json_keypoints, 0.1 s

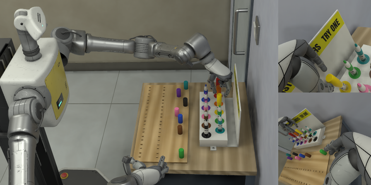R 522 -346 177, -27 91 -32, 93 16 -34, 104, tips 9 -10 133, 25 112 135, 6 113 135, -11 113 131. L 797 50 151, 2 0 -100, -90 43 -2, 18, tips 15 -26 134, 16 -74 136, 7 -47 79, -10 -43 70. Base. Camera 708 -1314 1269, -14 77 -63, 99 10 -10
{"right": {"points": [554.5, -454.9, 214.9, 464.3, -355.9, 197.9, 578.9, -336.2, 155.5], "thumb": [8.8, -10.0, 133.1], "index": [24.9, 112.3, 134.9], "middle": [6.5, 112.7, 135.3], "ring": [-11.4, 113.1, 131.3]}, "left": {"points": [794.1, 50.2, 271.3, 779.4, 58.4, 151.0, 813.9, 41.8, 151.7], "thumb": [14.5, -26.2, 134.3], "index": [16.1, -74.0, 135.5], "middle": [7.1, -47.3, 79.0], "ring": [-10.4, -43.3, 69.9]}, "base": [0.0, 0.0, 0.000]}

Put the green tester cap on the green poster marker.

{"right": {"points": [554.2, -454.9, 214.9, 464.0, -355.8, 197.8, 578.6, -336.2, 155.4], "thumb": [8.8, -9.9, 133.1], "index": [24.9, 112.2, 134.9], "middle": [6.5, 112.7, 135.4], "ring": [-11.4, 113.0, 131.4]}, "left": {"points": [777.7, 26.1, 295.8, 762.7, 35.0, 175.5, 797.5, 17.0, 176.2], "thumb": [14.2, -25.5, 134.3], "index": [15.8, -74.6, 135.5], "middle": [7.1, -47.3, 79.5], "ring": [-10.4, -43.3, 71.0]}}
